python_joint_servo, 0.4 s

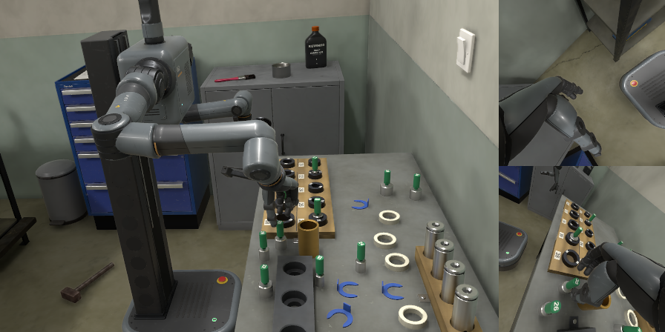R joints -10 81 10 93 116 -78 -72, 439 -499 946, 0 -1 -100, 40 92 -1, 39, tips 17 19 123, 26 75 125, 6 75 125, -13 40 66. L joints -32 18 -8 132 8 -100 8, 239 316 776, -62 9 -78, -78 -5 62, 96, tips 17 13 122, 29 -106 123, 6 -107 125, -18 -107 121. Torso joints 673. Base. Camera 492 -1485 1543, -10 90 -42, 99 8 -8
right.servo_j([-0.177, 1.421, 0.179, 1.623, 2.028, -1.359, -1.248])
right.gripper.move(0.039)
right.move_thumb(0.017, 0.019, 0.123)
right.move_index(0.026, 0.075, 0.125)
right.move_middle(0.006, 0.075, 0.125)
right.move_ring(-0.013, 0.040, 0.066)
left.servo_j([-0.561, 0.321, -0.144, 2.309, 0.145, -1.749, 0.143])
left.gripper.move(0.096)
left.move_thumb(0.017, 0.013, 0.122)
left.move_index(0.029, -0.106, 0.123)
left.move_middle(0.006, -0.107, 0.125)
left.move_ring(-0.018, -0.107, 0.121)
torso.move(0.673)
base.move(0.000, 0.000, 0.000)

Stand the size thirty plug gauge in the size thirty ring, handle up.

right.servo_j([-0.148, 1.379, 0.118, 1.606, 1.989, -1.333, -1.271])
right.gripper.move(0.024)
right.move_thumb(0.017, 0.026, 0.123)
right.move_index(0.026, 0.066, 0.125)
right.move_middle(0.006, 0.065, 0.124)
